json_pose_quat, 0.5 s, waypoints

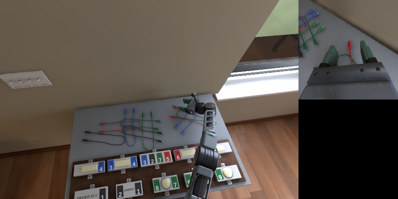R 715 -186 63, 58 66 -47, 75 -67 -1, 62. Base. Camera 190 156 1003, 54 -11 -84, -16 -99 2
{"arm": {"position": [0.715, -0.186, 0.063], "rotation": [0.216, -0.784, -0.347, -0.467], "gripper": 0.062}, "base": [0.000, 0.000, 0.000]}

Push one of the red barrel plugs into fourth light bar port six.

{"arm": {"position": [0.727, -0.173, 0.042], "rotation": [0.214, -0.782, -0.348, -0.471], "gripper": 0.024}, "base": [0.000, 0.000, 0.001]}
